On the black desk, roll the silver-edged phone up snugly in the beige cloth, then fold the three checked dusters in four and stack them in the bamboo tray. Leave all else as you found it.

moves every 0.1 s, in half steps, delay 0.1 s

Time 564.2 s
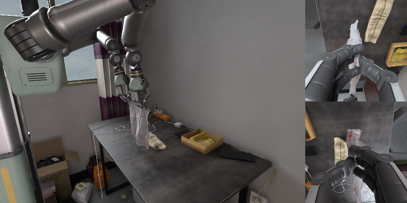C513 R485552453511599508417514446000t500489645i523498645m500506649r477500647e492450382 L459552492521597492583486554000t500507646i523504644m500491649r477503645e406452553

hold
hold
hold
hold
hold
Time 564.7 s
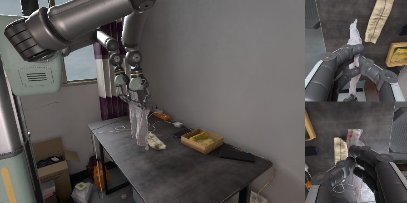C513 R485552453511599508417514446000t500489645i523498645m500506649r477500647e492450382 L459552492521597492583486554000t500507646i523504644m500491649r477503645e406452553

hold
hold
hold
hold
hold
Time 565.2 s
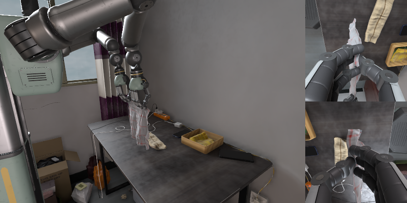C513 R485552453511599508417514446000t500489645i523498645m500506649r477500647e492450382 L459552492521597492583486554000t500507646i523504644m500491649r477503645e406452553

hold
hold
hold
hold
hold
Rt500505499
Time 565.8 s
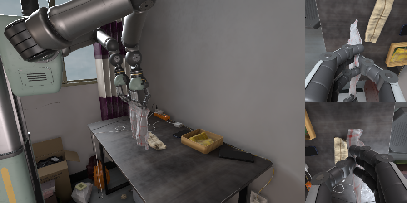C513 R485552453511599508417514446000t500489645i523498645m500506649r477500647e492450382 L459552492521597492583486554000t500507646i523504644m500491649r477503645e406452553

Rt500504499i500501501
Rr500499499
hold
hold
hold
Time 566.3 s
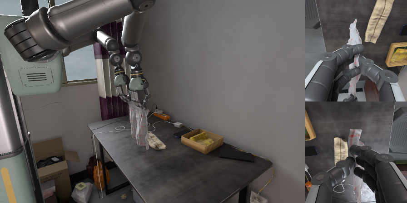C513 R485552453511599508417514446000t500489646i523499646m500506649r477501647e492450382 L459552492521598492583486554000t500507646i523504644m500491649r477503645e406452553

R501500494
R503500492
R503498490
R505498491t500504499
R503498490
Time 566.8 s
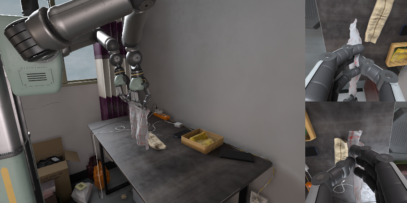C513 R486552452511599508417514446000t500489646i523499646m500506649r477501647e492451381 L459552492521597492583486554000t500507646i523504644m500491649r477503645e406452553

R503500488
R505500489
R505498491t500504498
R503498490
R503498490
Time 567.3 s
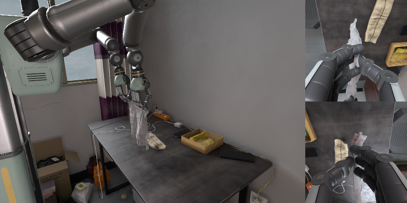C513 R487552450511599508417514446000t500488646i523499646m500505649r477501647e492451379 L459552492521598492583486554000t500507646i523504644m500491649r477503645e406452553

R503498492
R503498492
R503500492
hold
hold
